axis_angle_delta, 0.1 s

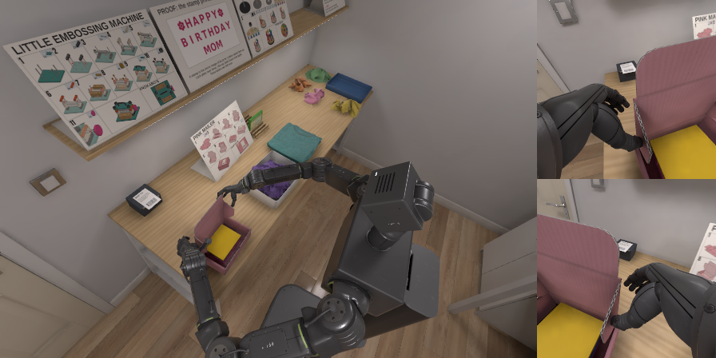R 612 -109 178, 2 54 -84, 100 -4 0, 53, tips 11 7 104, 18 73 105, 3 73 105, -11 73 102, -23 73 92. L 615 117 178, 2 -54 -84, -100 -3 0, 54, tips 11 -6 105, 18 -72 105, 3 -73 105, -11 -73 102, -23 -74 92. Base. Camera 247 429 1169, 20 -60 -77, -89 -45 12

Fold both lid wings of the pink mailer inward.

right position: -0.2 1.7 -0.1; rotation: 0.83 0.01 0.56 3.7; gripper: 4.4; thumb: 0.3 0.8 -0.1; index: 0.0 -0.6 0.0; middle: 0.0 -0.1 0.0; ring: 0.0 -0.4 0.0; little: 0.0 -0.3 0.0
left position: -0.3 -1.8 -0.1; rotation: -0.83 0.02 -0.56 3.7; gripper: 4.7; thumb: 0.2 -0.7 0.0; index: -0.1 0.4 0.0; middle: 0.0 0.1 0.0; ring: 0.0 0.4 0.0; little: 0.0 0.3 0.0
base: 0.0 0.0 0.0
